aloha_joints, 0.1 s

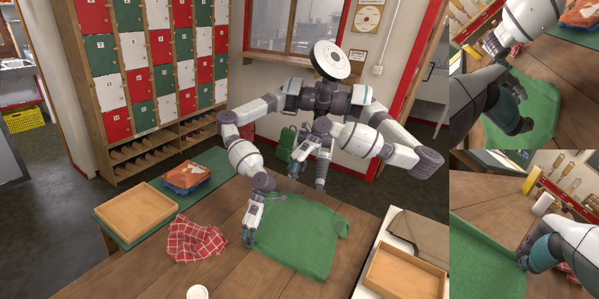R joints 114 37 -96 84 40 -59 74, 946 -171 29, 14 -2 -99, 98 -15 14, 0, tips 21 46 154, 32 63 155, 6 62 154. L joints 111 33 -74 127 61 -89 59, 585 -47 187, -10 6 -99, -86 50 11, 43, tips 21 -26 153, 30 -90 154, 6 -89 154. Torso joints 349. Base. Camera 1667 -10 902, -80 -32 -51, -38 93 2
[1.929, 0.584, -1.283, 2.223, 1.062, -1.546, 1.033, 0.36, 0.021, -0.026, 0.153, 0.030, -0.090, 0.154, 0.006, -0.089, 0.154, 1.983, 0.639, -1.671, 1.468, 0.690, -1.026, 1.298, 0.00, 0.021, 0.046, 0.154, 0.032, 0.063, 0.155, 0.006, 0.062, 0.154, 0.349, 0.000, 0.000, 0.000]

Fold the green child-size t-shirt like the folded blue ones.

[1.918, 0.518, -1.312, 2.179, 0.996, -1.532, 1.054, 0.36, 0.022, -0.026, 0.153, 0.030, -0.090, 0.154, 0.006, -0.090, 0.154, 1.981, 0.639, -1.671, 1.466, 0.689, -1.024, 1.299, 0.00, 0.024, 0.069, 0.146, 0.029, 0.048, 0.149, 0.007, 0.057, 0.152, 0.350, 0.000, 0.000, 0.000]
